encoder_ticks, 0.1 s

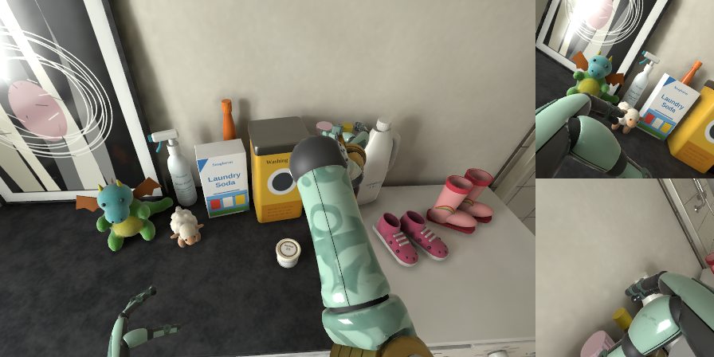R joints 123 28 -54 90 10 41 111, 374 -643 344, 87 -46 -18, -47 -88 -1, 81, tips 13 -11 103, 18 89 104, 3 90 105. L joints 88 7 36 91 -54 49 58, 417 -100 171, -7 -96 -26, -100 8 1, 81, tips 13 11 103, 17 -89 104, 3 -90 105. Torso joints 841. Camera 114 -67 716, 50 -56 -67, -75 -67 0
3449,2362,1429,3068,2160,2520,3310,81,13,-11,103,18,89,104,3,90,105,3050,2133,2453,3081,1437,2605,2711,81,13,11,103,17,-89,104,3,-90,105,841

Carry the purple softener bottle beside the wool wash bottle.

3522,2341,1391,3196,2109,2592,3320,81,13,-10,103,17,90,104,3,90,105,3050,2133,2453,3079,1437,2603,2712,81,13,11,103,17,-89,104,3,-90,105,841
